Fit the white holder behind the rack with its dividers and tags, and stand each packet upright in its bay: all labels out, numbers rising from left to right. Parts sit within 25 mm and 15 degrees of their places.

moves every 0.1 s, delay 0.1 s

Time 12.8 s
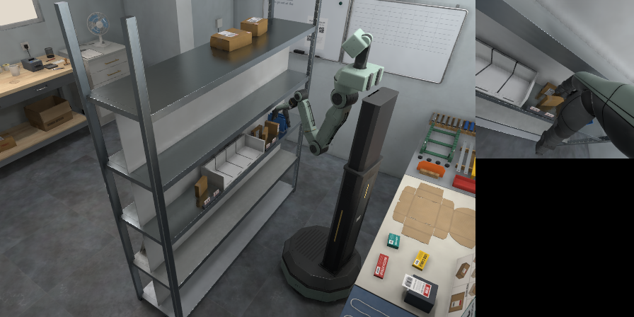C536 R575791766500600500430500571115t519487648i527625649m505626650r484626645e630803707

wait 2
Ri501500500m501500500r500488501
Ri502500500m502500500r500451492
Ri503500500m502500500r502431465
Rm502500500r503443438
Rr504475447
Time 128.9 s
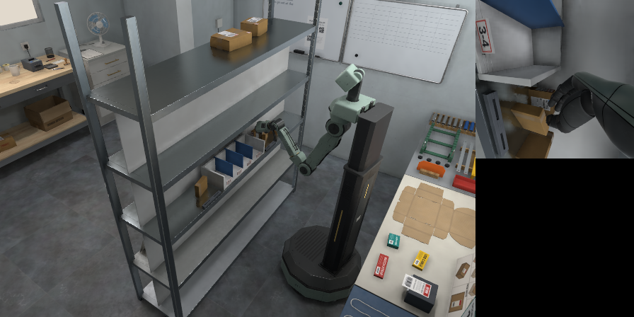C536 R549829795519565574403500524017t519538649i531574650m508574650r487548580e618845708

Rt500499500i500502500m500502500
Rt500495500i500505500m500505500
Rt500492500i500508500m500508500
Rt500490500i500510500m500510500
Rt500490500i500510500m500510500
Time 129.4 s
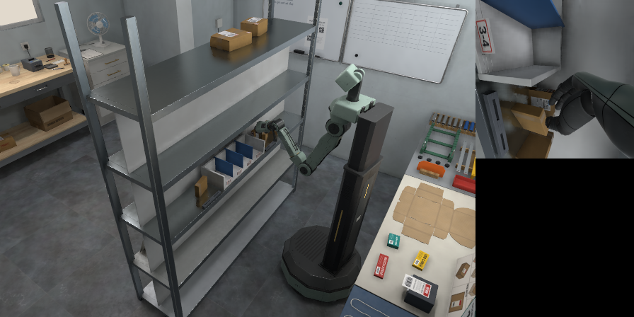C536 R549829795518565574403500524030t519532649i531581650m508581650r487548580e618845708

hold
hold
hold
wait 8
R500501501
R501507504
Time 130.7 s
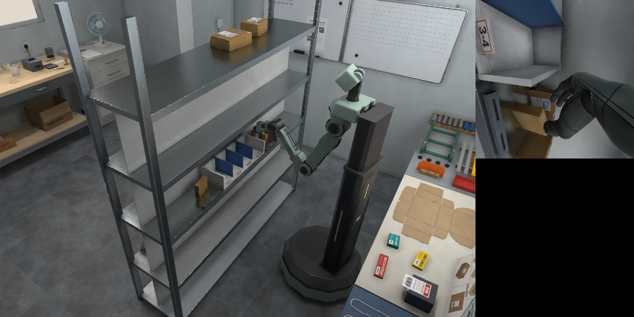C536 R549829795518565574403500524046t519524649i531589650m508589650r487548580e618845708

R503514507501501500500
R504519509
R504519509500501500500
R503518508500501500500
R502515507
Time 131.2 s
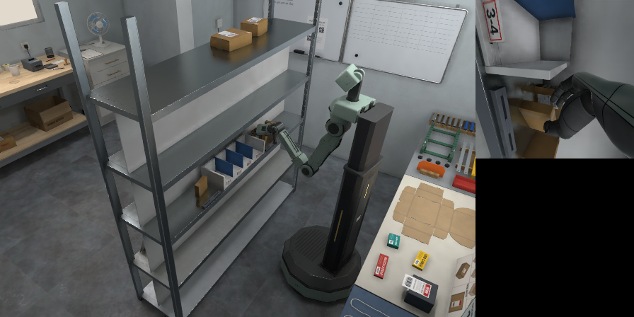C536 R550837799520564574403500525046t519524649i531589650m508589650r487548580e621846706

R501509504
hold
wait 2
Rt500505500i500496500m500496500
Rt500508500i500493500m500492500
Rt500511500i500490500m500490500
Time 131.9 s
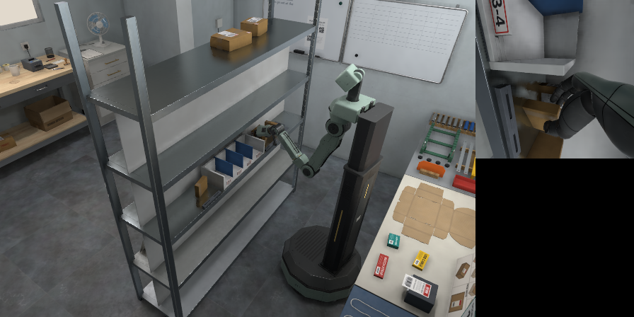C536 R551840801520564574403500526044t519525649i531588650m508588650r487548580e623847706

Rt500510500i500490500m500490500
Rt500504500i500495500m500494500
Rt500499500i500499500m500499500
Rt501506498i499498499m500497498r500500499
Rt501514496i499495498m499494497r500500496
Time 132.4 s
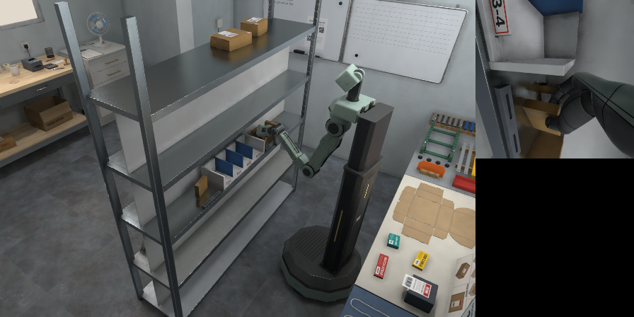C536 R551840801520564574403500526025t519533649i531578650m508578651r487548580e623847706

Rt502518495i499492498m499492497
Rr500500496
Ri499491498m500492497r500500497
Rr500500497
R502495498t501516495r500501497
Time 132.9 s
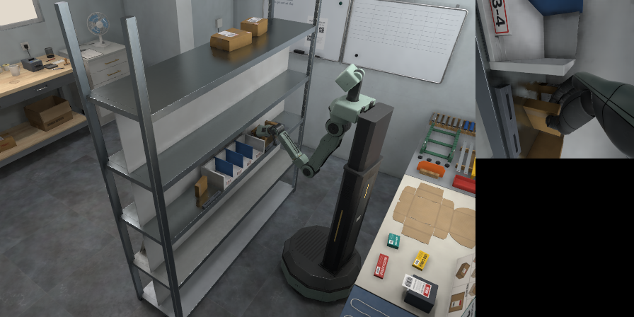C536 R551840801520564574403500526022t520536648i531577650m508577650r487548574e623847706

R506485496
R513479492r500501497
R520478487
R525479482499500500500r500501497
R528480479497501500500
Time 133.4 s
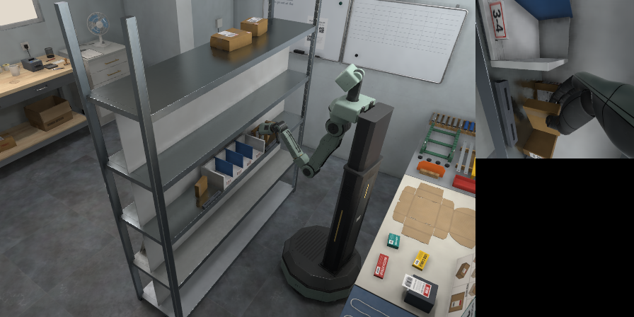C536 R556833797519564574403500525022t520536648i531577650m508577650r486550570e624847705

R528486475493502501500
R525498470489502501500r500501499
R521514467484503501500
R517529467480504501500
R514541470480503501500
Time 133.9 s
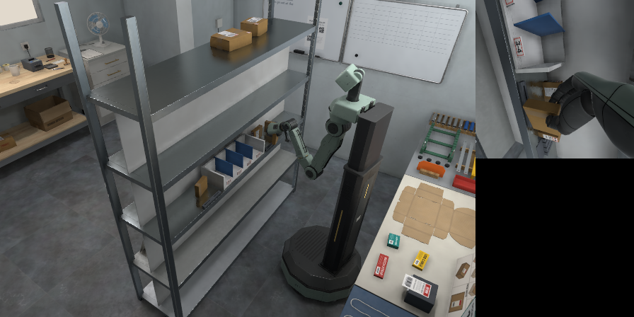C536 R570830782519576563404501527022t519536648i531577650m508577650r486551567e628849702

R511550474484503501500
R513550477488502501500
R518544477490501501500
R521532478493501500500
R520517483496501500500
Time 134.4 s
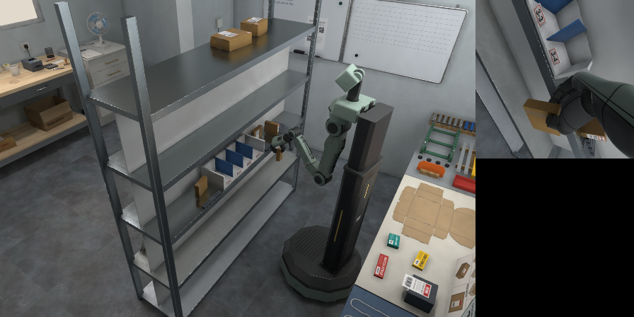C536 R578855766519590539405507530022t519536648i531577650m508577650r486551567e642852689

R514506489497501500500
hold
R501500500500500500500
hold
hold
